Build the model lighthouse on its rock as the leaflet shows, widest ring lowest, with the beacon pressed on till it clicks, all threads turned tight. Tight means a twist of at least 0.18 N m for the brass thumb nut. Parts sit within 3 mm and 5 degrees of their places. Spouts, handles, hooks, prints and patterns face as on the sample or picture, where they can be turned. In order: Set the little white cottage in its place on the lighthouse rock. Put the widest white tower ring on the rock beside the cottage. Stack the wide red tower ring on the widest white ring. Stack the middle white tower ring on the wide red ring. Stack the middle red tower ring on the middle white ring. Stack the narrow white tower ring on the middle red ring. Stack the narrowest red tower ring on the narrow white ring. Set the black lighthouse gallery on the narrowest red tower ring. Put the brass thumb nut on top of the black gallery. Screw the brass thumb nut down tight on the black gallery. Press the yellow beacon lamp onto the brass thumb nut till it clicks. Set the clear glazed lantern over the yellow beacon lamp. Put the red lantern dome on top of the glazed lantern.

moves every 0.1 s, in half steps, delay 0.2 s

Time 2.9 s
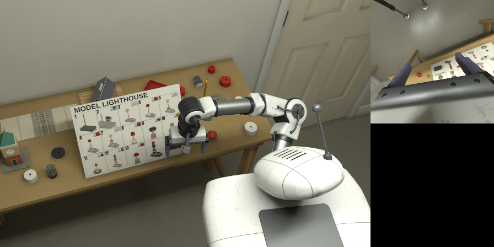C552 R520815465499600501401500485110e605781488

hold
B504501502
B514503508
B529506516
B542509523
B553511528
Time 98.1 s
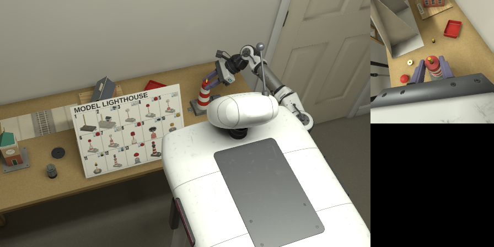C552 R542847574430570488483500599035e624815500

R500500500
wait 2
R523486499502494492500
R547472492503488486500
R563466464504482480500
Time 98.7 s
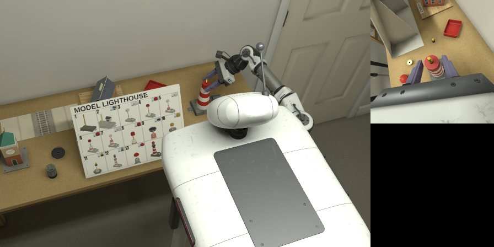C552 R543848574430571488483500598048e624814500

R563466436505478477500
R545466414507476475500
R523466401507476475500e518448436
R504468396509476475500e511444439
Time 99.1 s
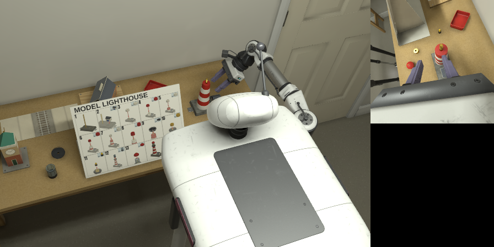C552 R554841568441579483472500596048e625807495

R491466400509476477500e506448446
R483468417505484487500e503462456
R483472437
R489482465
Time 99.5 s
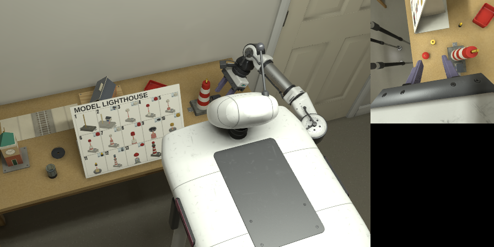C552 R556834547460589481456499590048e628797482

hold
hold
R500500500500500500500
R500500500
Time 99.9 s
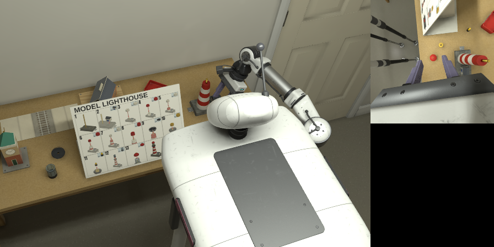C552 R554830539462590480454500589048e629794477

B499501500
B498504500
B498508500
B498511500
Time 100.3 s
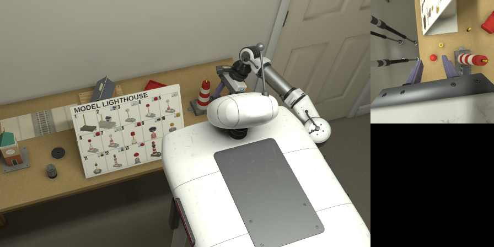C552 R554830539462590480454500589048e629794477

B497514500
B496517500
B495521500
B495523500
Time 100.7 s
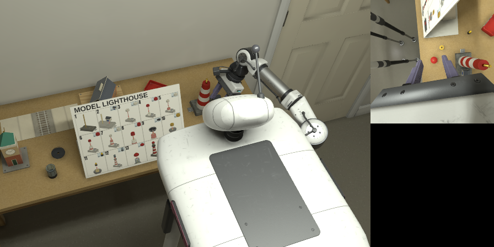C552 R550831536462590480454500589048e625794475

B494526500
B493528500
B493531500
B492533500
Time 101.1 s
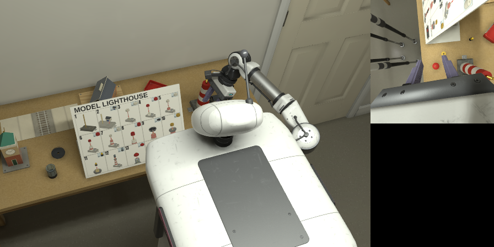C552 R542831531462590480454500589048e617794470

B492536501
B491538501
B491540500
B490541500
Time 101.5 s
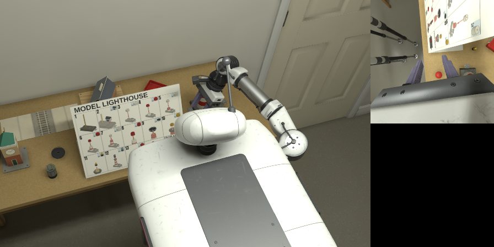C552 R530831523462590480454500589048e605794462

B490543500
B490544500
B490545500
B490546500
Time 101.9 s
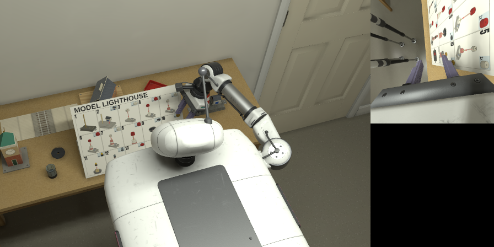C552 R515831514462590480454500589048e590794452

B489547501
B489547501
B489547500
B489547500
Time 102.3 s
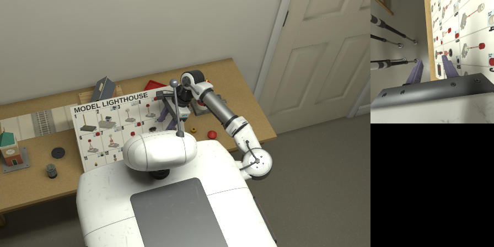C552 R499831503462590480454500589048e574794442

B489547500
B489546500
B490546500
B490545500
